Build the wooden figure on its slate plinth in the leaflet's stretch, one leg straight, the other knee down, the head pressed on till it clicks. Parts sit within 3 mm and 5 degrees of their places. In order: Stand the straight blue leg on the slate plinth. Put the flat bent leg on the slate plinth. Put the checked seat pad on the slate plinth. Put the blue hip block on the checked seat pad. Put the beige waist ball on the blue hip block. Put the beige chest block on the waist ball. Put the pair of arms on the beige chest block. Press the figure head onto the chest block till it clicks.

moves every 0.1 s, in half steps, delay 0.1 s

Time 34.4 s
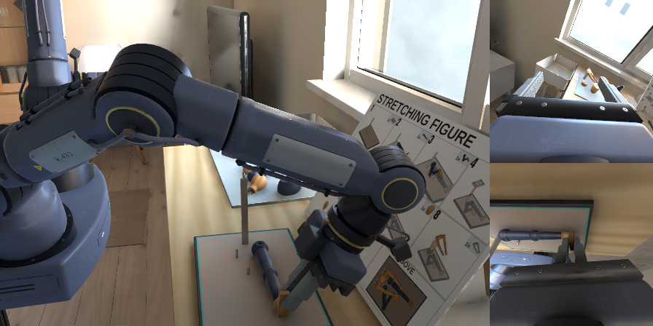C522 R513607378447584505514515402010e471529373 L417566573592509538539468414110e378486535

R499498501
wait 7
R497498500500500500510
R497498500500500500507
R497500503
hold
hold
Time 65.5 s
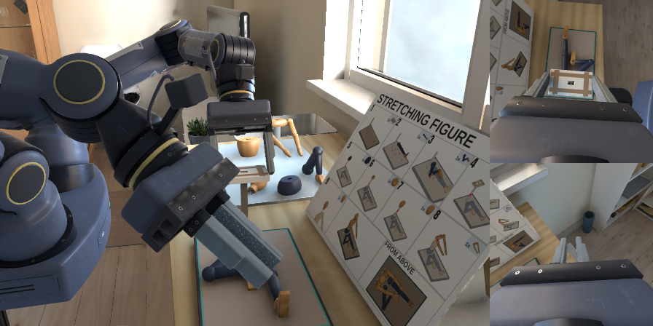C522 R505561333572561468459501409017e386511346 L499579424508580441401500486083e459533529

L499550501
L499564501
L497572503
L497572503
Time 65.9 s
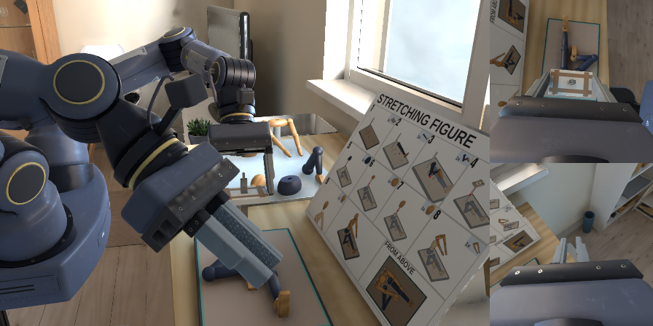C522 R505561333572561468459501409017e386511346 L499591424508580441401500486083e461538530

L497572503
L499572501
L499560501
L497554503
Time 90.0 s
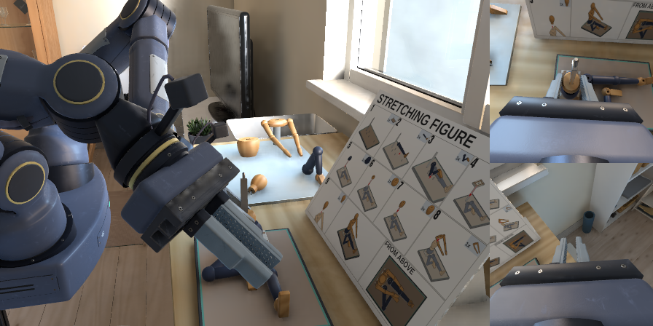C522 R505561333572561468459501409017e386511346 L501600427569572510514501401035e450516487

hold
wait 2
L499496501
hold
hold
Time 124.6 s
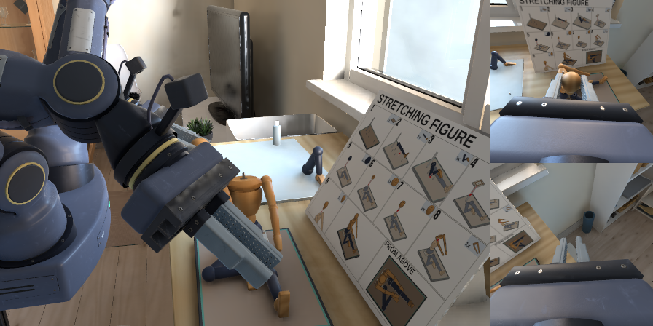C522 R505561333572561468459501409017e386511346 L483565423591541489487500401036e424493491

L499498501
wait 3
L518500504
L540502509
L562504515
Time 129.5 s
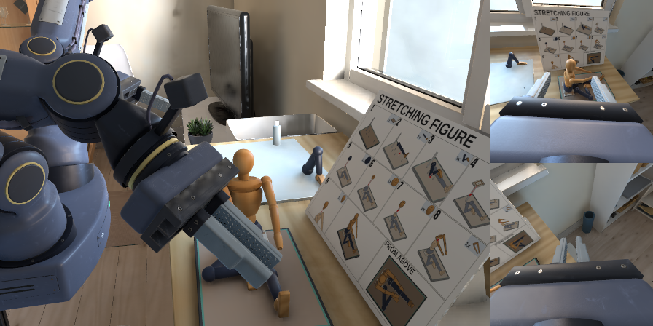C522 R505561333572561468459501409017e386511346 L469553430591540489488499401081e412486502

done
